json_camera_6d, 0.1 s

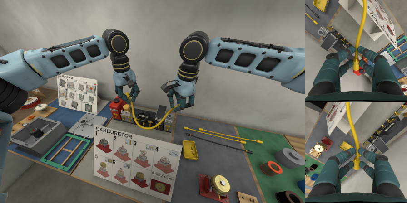R 105 18 419, -3 73 68, -48 -61 63, 4, tips 19 -8 132, 19 12 132, -19 14 130, -19 -12 130. L -104 -19 460, 4 74 67, -88 35 -33, 3, tips 19 10 132, 19 -9 132, -19 -12 131, -19 13 131. Base. Camera 676, 0 -75 -66
{"right": {"position": [0.105, 0.018, 0.419], "rotation": [-0.876, 0.312, -0.367, -0.481, -0.609, 0.631], "gripper": 0.004, "thumb": [0.019, -0.008, 0.132], "index": [0.019, 0.012, 0.132], "middle": [-0.019, 0.014, 0.130], "ring": [-0.019, -0.012, 0.130]}, "left": {"position": [-0.104, -0.019, 0.460], "rotation": [0.474, 0.573, -0.668, -0.879, 0.346, -0.328], "gripper": 0.003, "thumb": [0.019, 0.010, 0.132], "index": [0.019, -0.009, 0.132], "middle": [-0.019, -0.012, 0.131], "ring": [-0.019, 0.013, 0.131]}, "base": [0.000, 0.000, 0.000]}

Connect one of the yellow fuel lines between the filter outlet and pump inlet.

{"right": {"position": [0.105, 0.018, 0.418], "rotation": [-0.876, 0.312, -0.367, -0.481, -0.610, 0.630], "gripper": 0.000, "thumb": [0.019, 0.016, 0.118], "index": [0.019, -0.021, 0.112], "middle": [-0.019, -0.015, 0.114], "ring": [-0.019, 0.017, 0.114]}, "left": {"position": [-0.105, -0.019, 0.459], "rotation": [0.474, 0.574, -0.667, -0.879, 0.346, -0.327], "gripper": 0.000, "thumb": [0.019, -0.031, 0.096], "index": [0.019, 0.043, 0.072], "middle": [-0.019, 0.038, 0.077], "ring": [-0.019, -0.038, 0.077]}, "base": [0.039, 0.024, 0.022]}
